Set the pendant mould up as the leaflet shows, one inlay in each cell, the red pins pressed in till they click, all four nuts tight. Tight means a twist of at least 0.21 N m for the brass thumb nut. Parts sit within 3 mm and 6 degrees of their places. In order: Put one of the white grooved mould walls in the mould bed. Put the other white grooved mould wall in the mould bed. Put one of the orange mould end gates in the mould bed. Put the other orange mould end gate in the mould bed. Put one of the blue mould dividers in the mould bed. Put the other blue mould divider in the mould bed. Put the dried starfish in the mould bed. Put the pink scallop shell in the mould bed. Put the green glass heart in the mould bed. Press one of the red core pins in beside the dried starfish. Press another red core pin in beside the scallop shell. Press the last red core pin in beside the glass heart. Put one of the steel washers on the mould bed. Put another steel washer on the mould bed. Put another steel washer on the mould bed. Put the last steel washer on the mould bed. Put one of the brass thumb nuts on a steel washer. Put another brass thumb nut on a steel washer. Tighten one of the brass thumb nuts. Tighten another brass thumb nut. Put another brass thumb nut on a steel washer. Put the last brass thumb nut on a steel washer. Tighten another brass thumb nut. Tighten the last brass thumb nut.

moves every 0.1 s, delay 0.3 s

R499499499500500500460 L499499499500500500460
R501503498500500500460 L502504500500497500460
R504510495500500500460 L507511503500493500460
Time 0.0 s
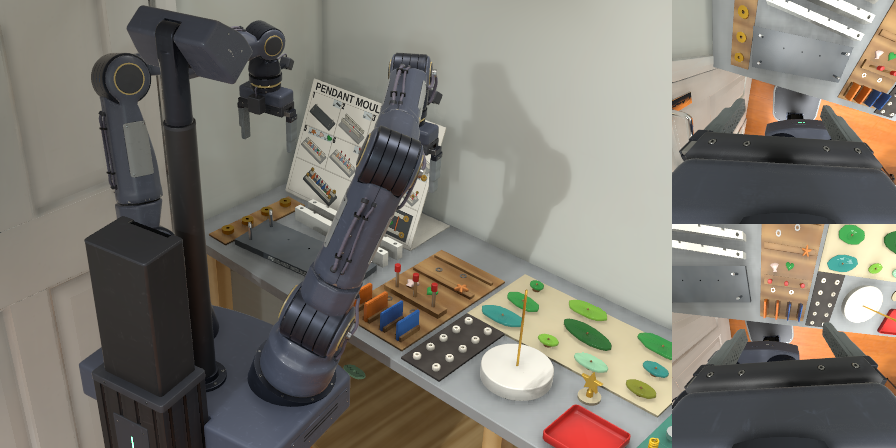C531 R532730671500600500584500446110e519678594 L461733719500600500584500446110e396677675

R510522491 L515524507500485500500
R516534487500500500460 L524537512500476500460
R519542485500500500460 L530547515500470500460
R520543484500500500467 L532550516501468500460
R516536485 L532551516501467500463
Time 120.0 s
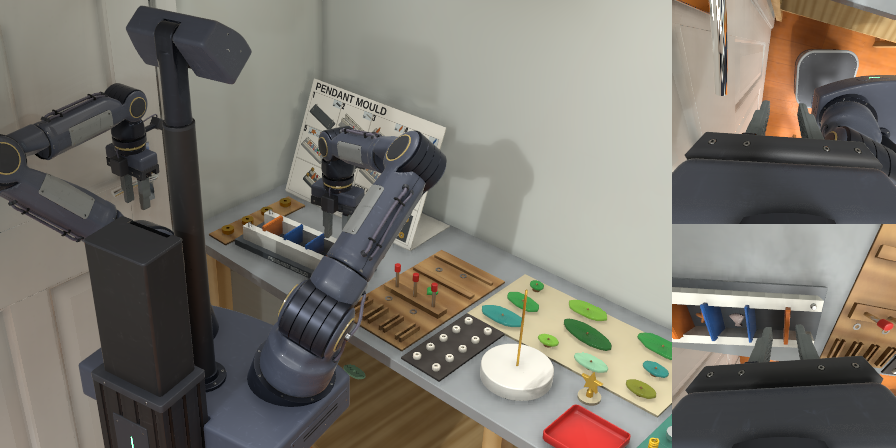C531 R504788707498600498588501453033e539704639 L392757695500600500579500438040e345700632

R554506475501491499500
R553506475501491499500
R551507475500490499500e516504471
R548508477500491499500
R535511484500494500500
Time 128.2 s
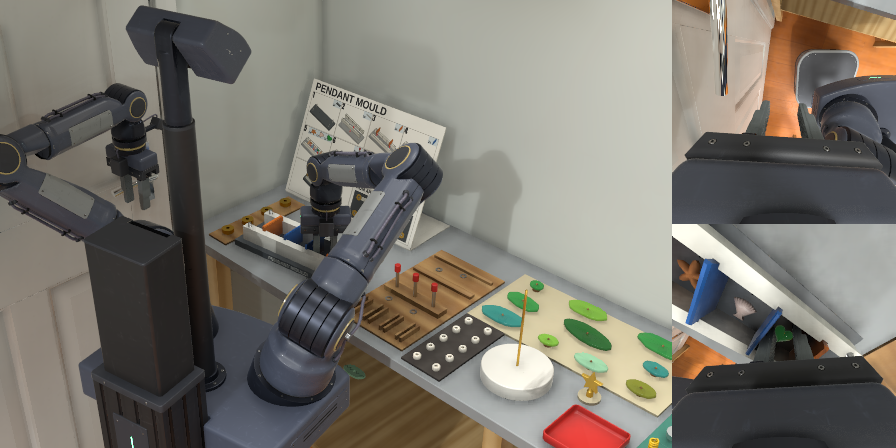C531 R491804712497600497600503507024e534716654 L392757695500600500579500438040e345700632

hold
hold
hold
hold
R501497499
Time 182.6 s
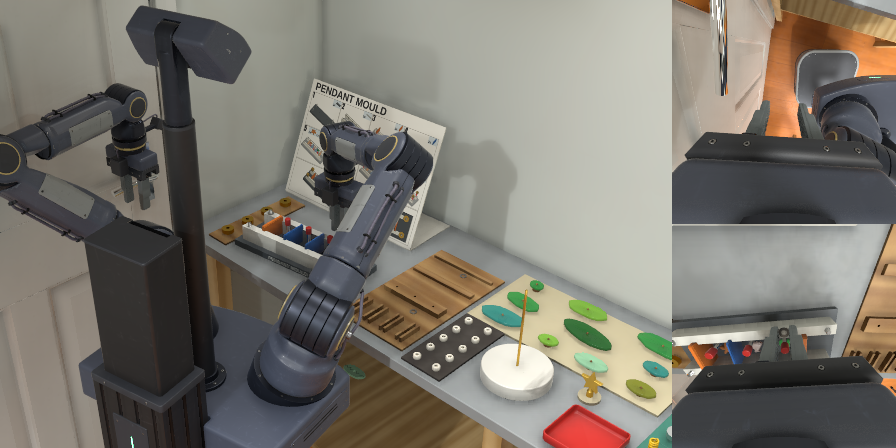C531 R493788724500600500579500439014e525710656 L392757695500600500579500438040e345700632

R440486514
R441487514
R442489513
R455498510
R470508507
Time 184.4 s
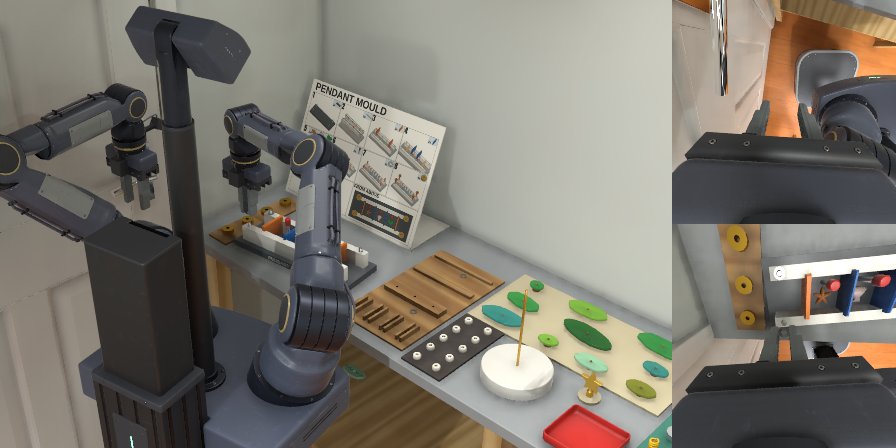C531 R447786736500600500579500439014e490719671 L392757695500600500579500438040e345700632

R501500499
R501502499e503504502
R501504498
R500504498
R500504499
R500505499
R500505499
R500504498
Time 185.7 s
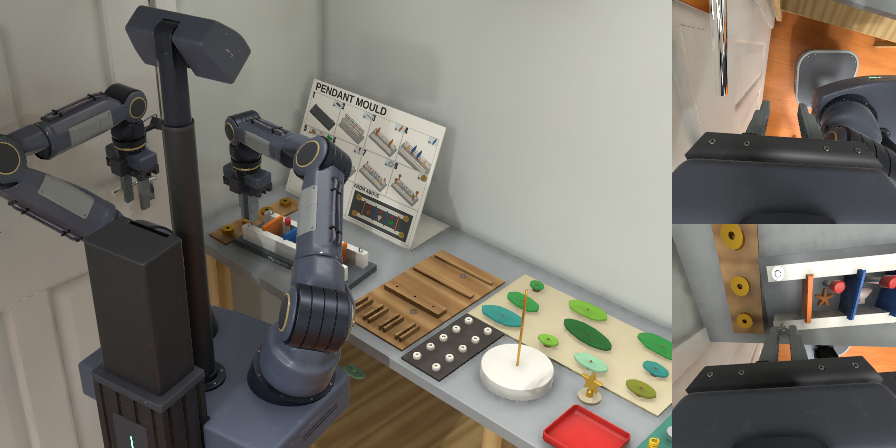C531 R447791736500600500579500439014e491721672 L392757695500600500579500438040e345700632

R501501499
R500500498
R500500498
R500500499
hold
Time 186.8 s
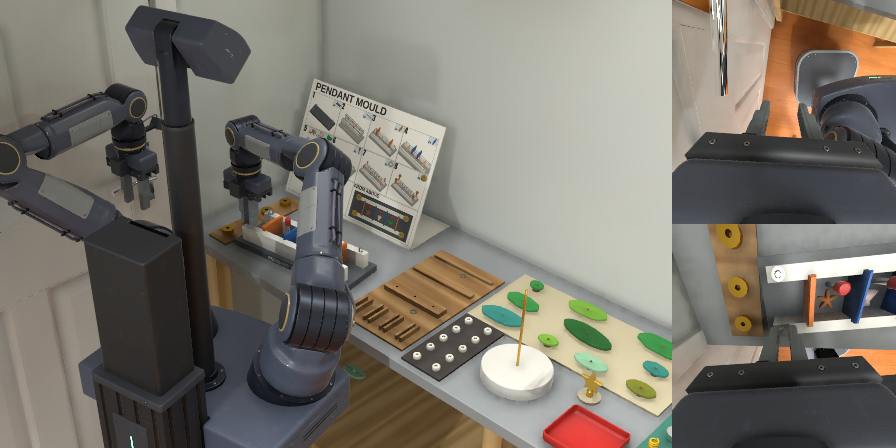C531 R447793736500600500579500439014e491722672 L392757695500600500579500438040e345700632

R500503499
R500503499
hold
hold
hold
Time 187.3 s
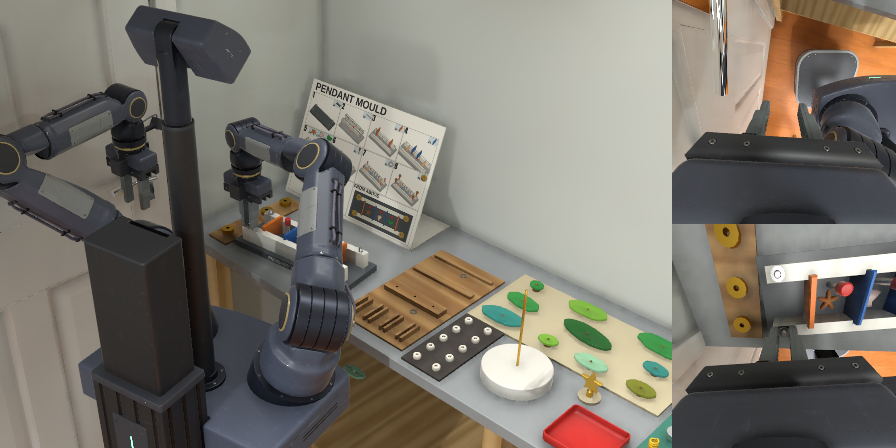C531 R447795736500600500579500439014e491723673 L392757695500600500579500438040e345700632

R501499499500500500510
R501499499500500500507
hold
R500499498
R500496498
R500491499
R501484498
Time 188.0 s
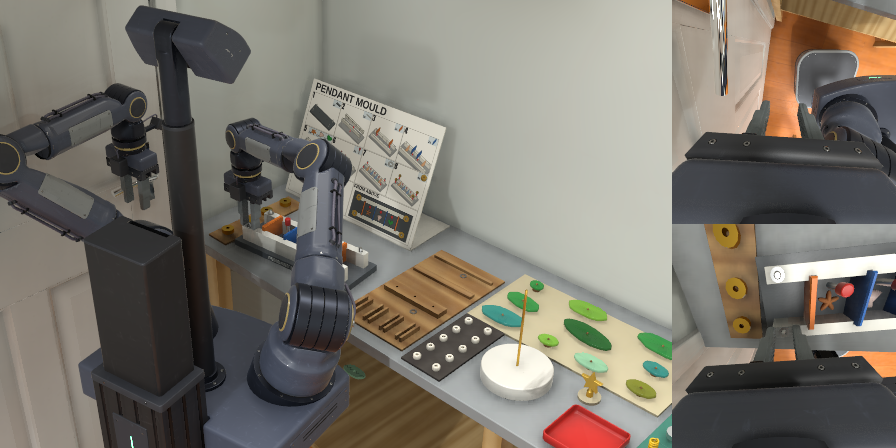C531 R447795736500600500579500439024e492723673 L392757695500600500579500438040e345700632

R502475497
R509474492500500500504
R521480484
R534491475e539478483
R543500468e548478478
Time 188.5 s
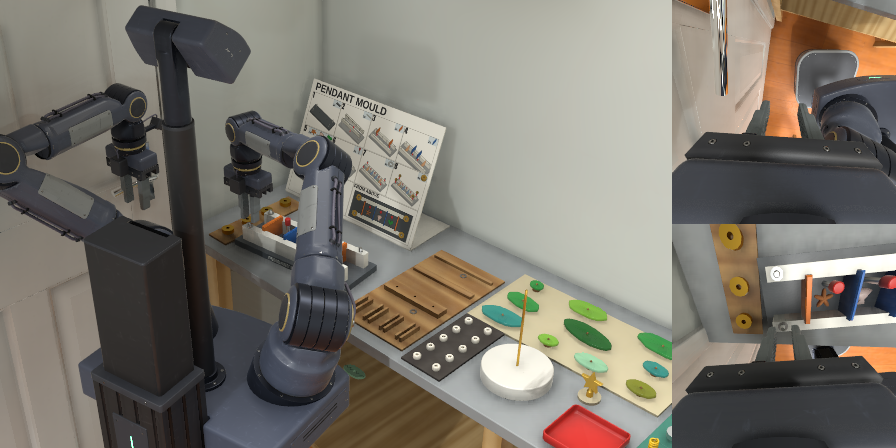C531 R448787735500600500579500439021e493718670 L392757695500600500579500438040e345700632

R547505464e549479473
R548506462e545481470
R549506462e542483467
R549506463e538485466
R549506463e535487464
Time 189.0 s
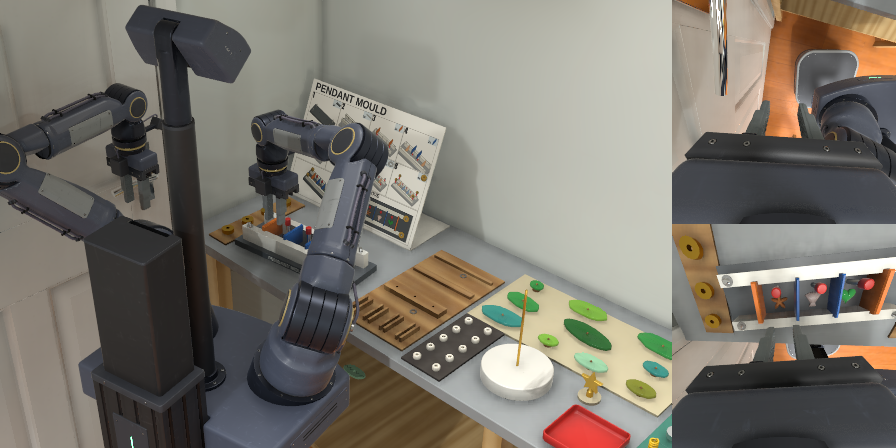C531 R468785721500600500579500439025e516707658 L392757695500600500579500438040e345700632

R549506462e532488462
R549506462e529489460
R549506463
R548506463
R549506462
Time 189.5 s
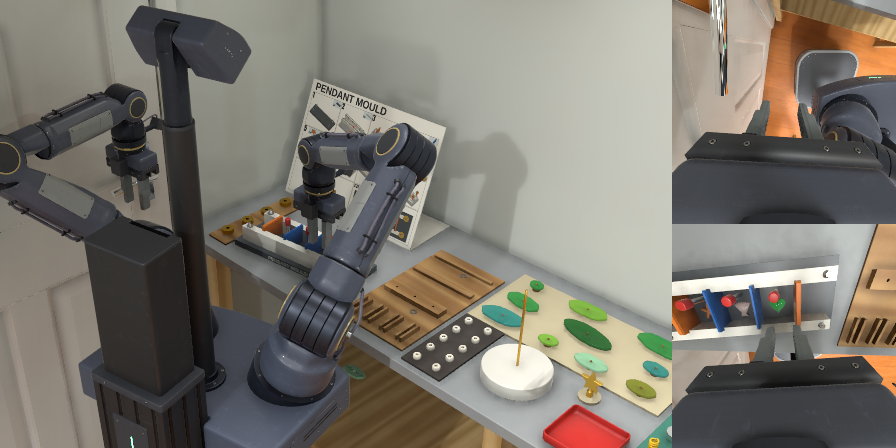C531 R494789701500600500579500439025e534699638 L392757695500600500579500438040e345700632

R550506462500500500500
R548506464e513495459
R548506464e510497461
R549507463
R539509470
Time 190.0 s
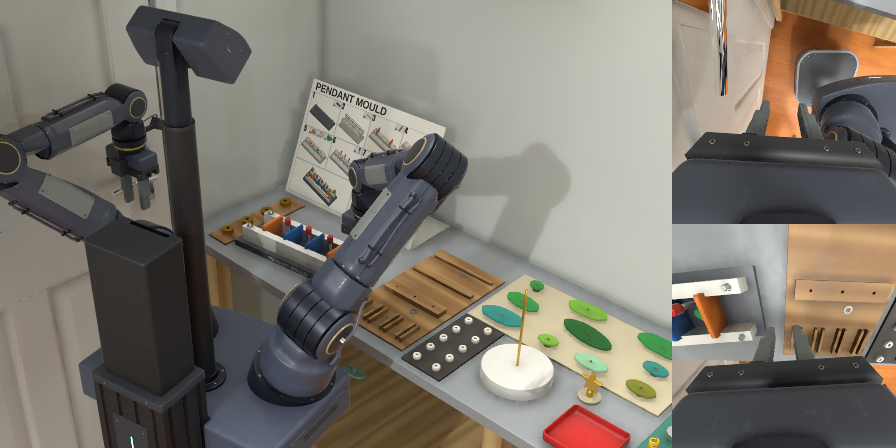C531 R520793682500600500579500439025e543695616 L392757695500600500579500438040e345700632

R523513481
R510513492
hold
hold
hold
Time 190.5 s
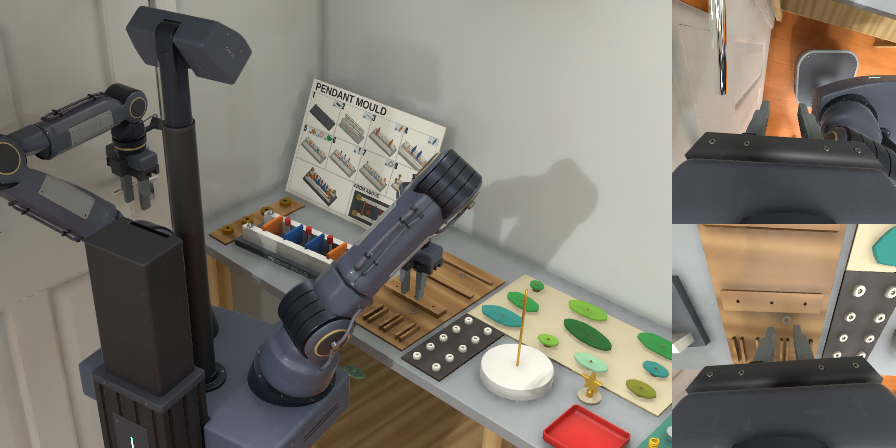C531 R539798668500600500579500439025e546694604 L392757695500600500579500438040e345700632

hold
hold
R499500500
hold
R499500500
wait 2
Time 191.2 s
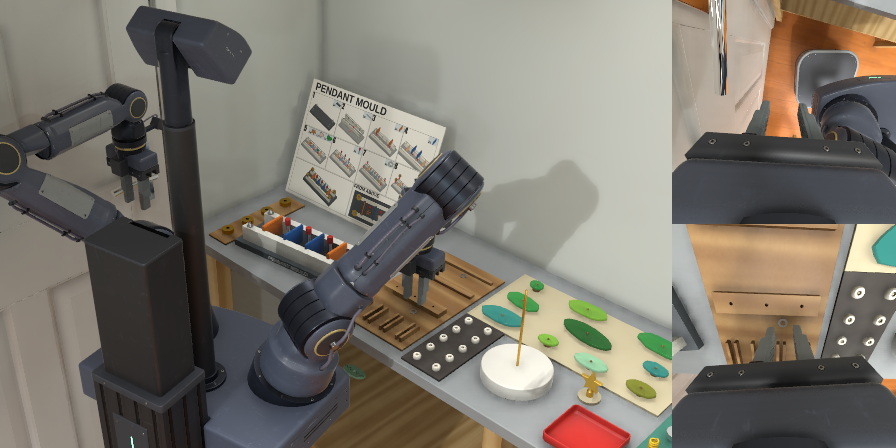C531 R539799668500600500579500439025e546695605 L392757695500600500579500438040e345700632

R500502500
R500505500
R500509499
R500513499
R499515500
R499513500
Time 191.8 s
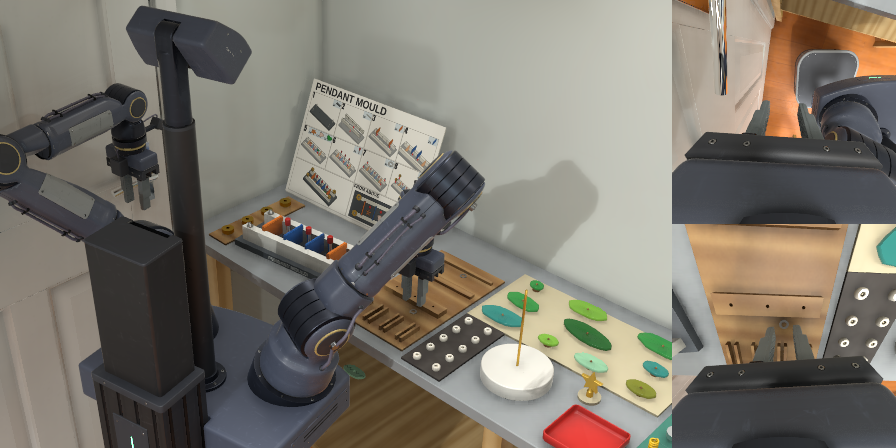C531 R539801668500600500579500439025e546695606 L392757695500600500579500438040e345700632

R500508499
R500504499
hold
hold
R500500500500500500475
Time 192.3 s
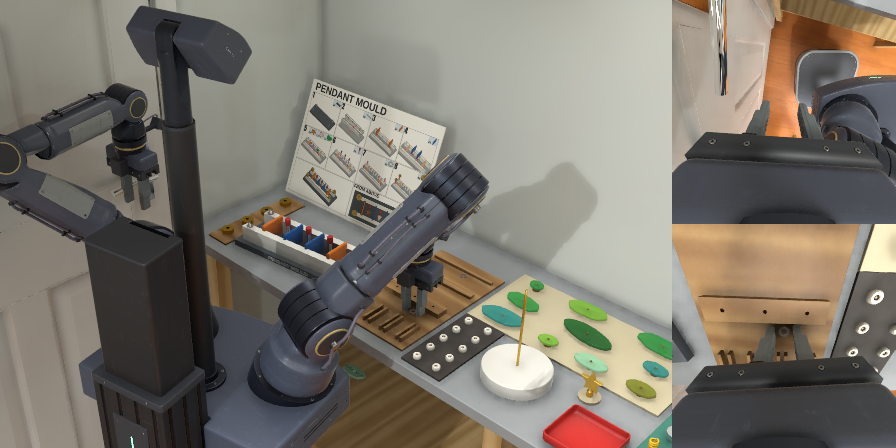C531 R539807668500600500579500439025e549698609 L392757695500600500579500438040e345700632

hold
hold
hold
hold
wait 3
R500495499
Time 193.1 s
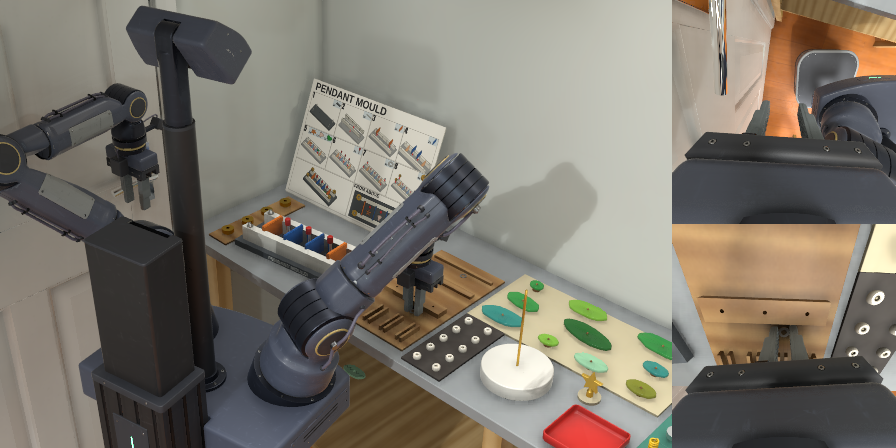C531 R539807668500600500579500439015e549698609 L392757695500600500579500438040e345700632

R499487499
R499476499e493491487
R499468501e491489486
R494467509
R487472519
R477481533
R470488544
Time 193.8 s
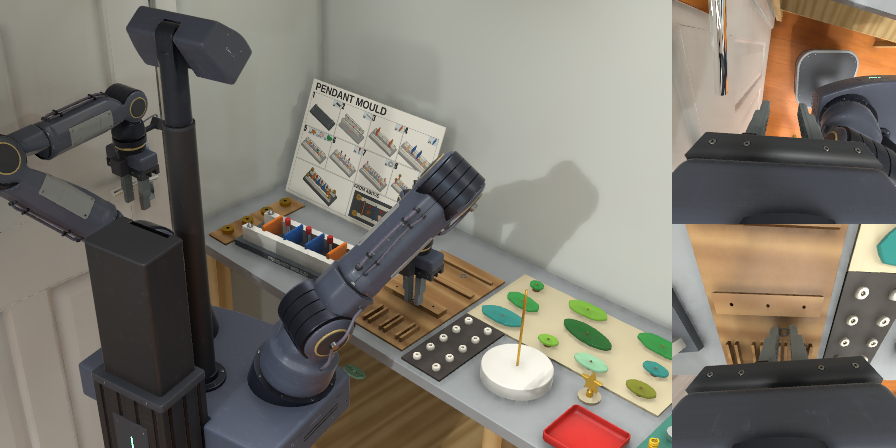C531 R539796669500600500579500438015e545693604 L392757695500600500579500438040e345700632

R466492551
R464493553e496516549
R466493550e492517547
R468493546e488515543
R475495535
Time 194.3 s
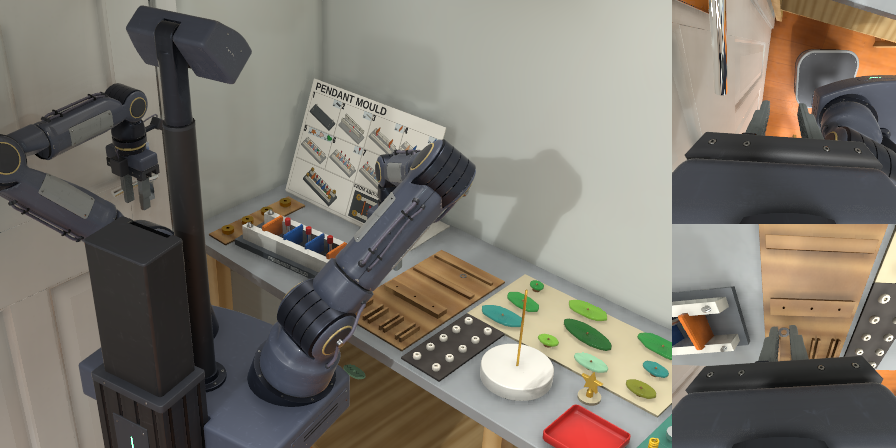C531 R524788690500600499579500439015e543698624 L392757695500600500579500438040e345700632

R484497522
R493498509
R498499502
hold
hold
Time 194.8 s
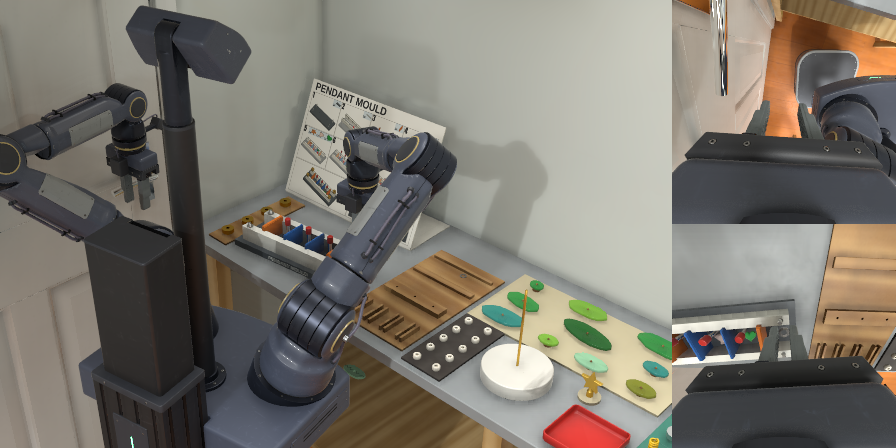C531 R511786709500600500579500439015e538703639 L392757695500600500579500438040e345700632

hold
hold
R501499498
hold
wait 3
R500500498
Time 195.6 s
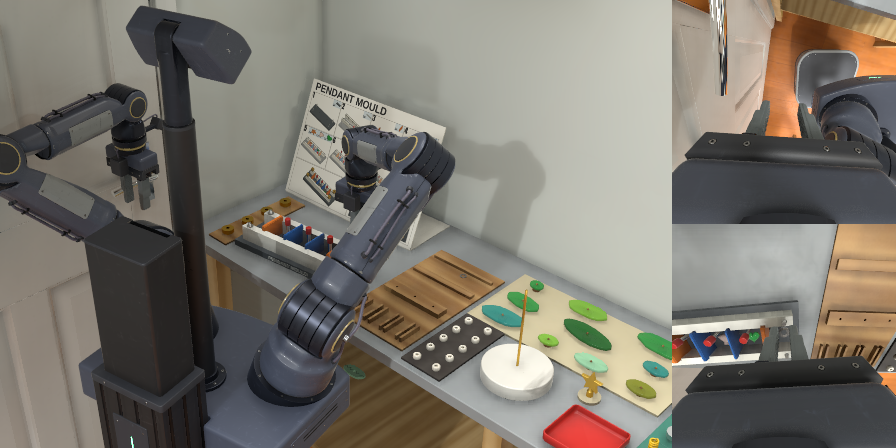C531 R511786709500600500579500439015e538703639 L392757695500600500579500438040e345700632

R500502499
R501503499
R501504499
R500505499
R500505499
R500505499
R500505498
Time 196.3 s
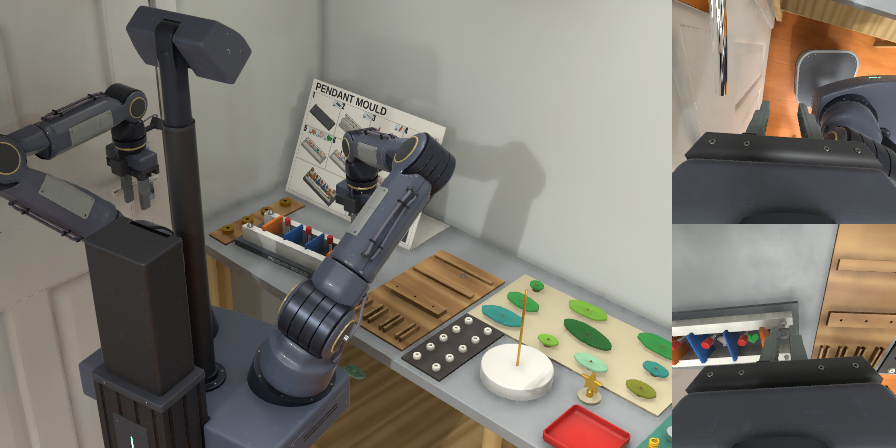C531 R512788709500600500579500439014e538704640 L392757695500600500579500438040e345700632

R500505498
R500505499
R500505499
R499505499
R500503499
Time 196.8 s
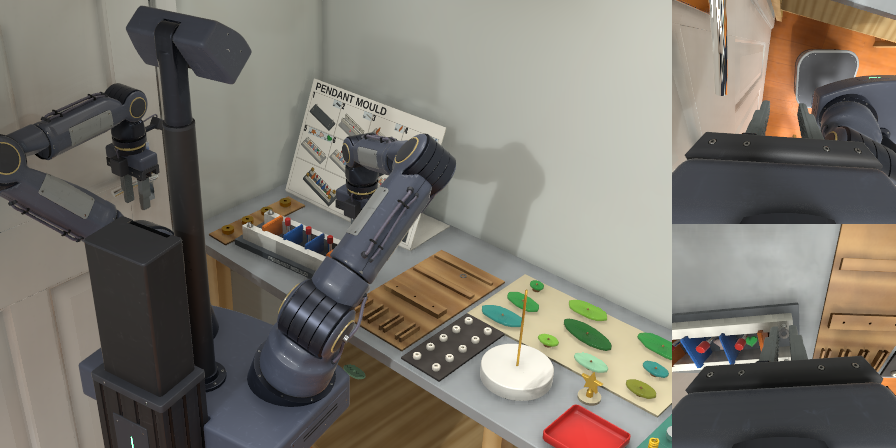C531 R512791709500600500579500439014e538705640 L392757695500600500579500438040e345700632

R500501499
R500500499
hold
R500500499
hold
hold
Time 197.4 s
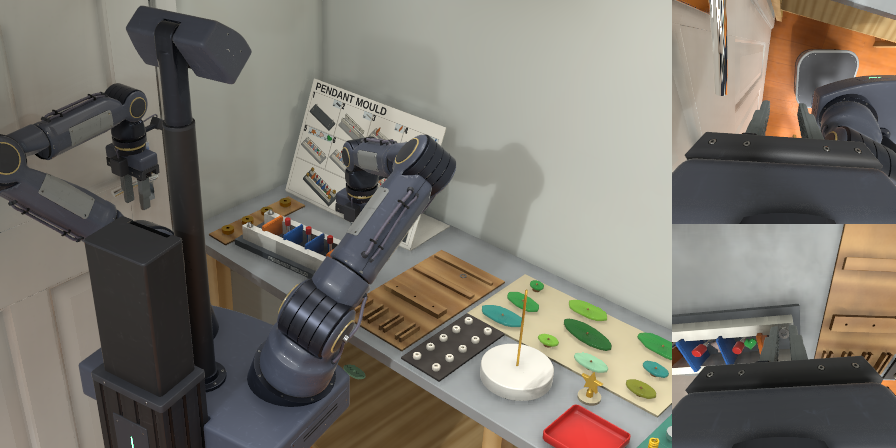C531 R512793709500600500579500439014e538705641 L392757695500600500579500438040e345700632

R500501499
hold
R500502499
R500503499
R500505499
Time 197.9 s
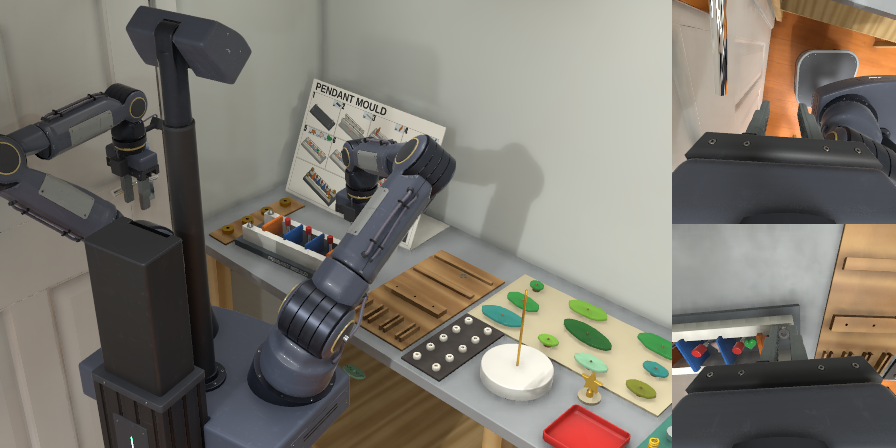C531 R512793709500600500579500439014e538705641 L392757695500600500579500438040e345700632

R500506499
R500499499
hold
hold
hold
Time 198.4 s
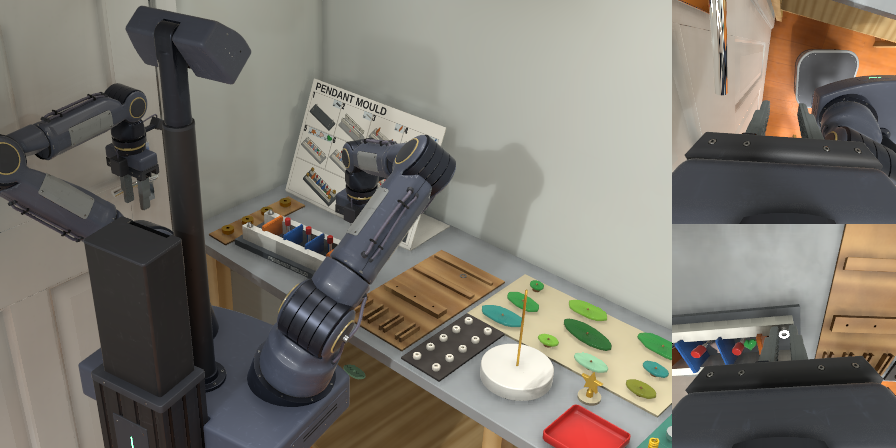C531 R512793709500600500579500439014e538705641 L392757695500600500579500438040e345700632

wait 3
R501500499
hold
R500501499
R499501499
R499501498
hold
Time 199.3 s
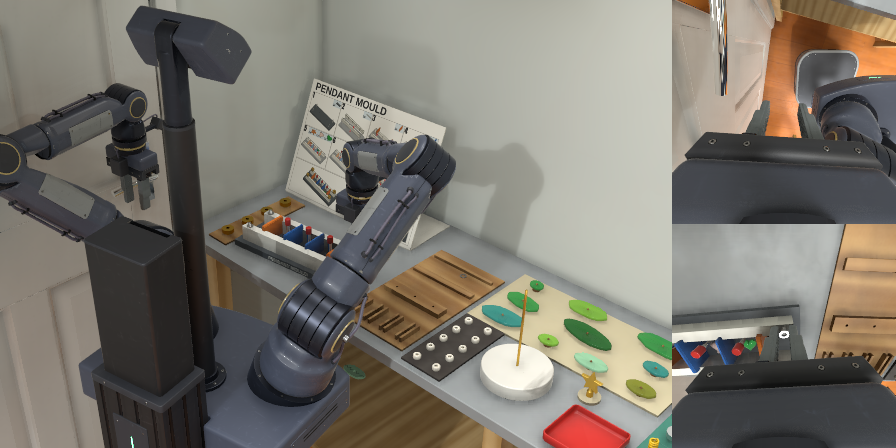C531 R512793709500600500579500439014e538706641 L392757695500600500579500438040e345700632

R499501497
R499500497
R500500497
hold
R501501499
R501500499
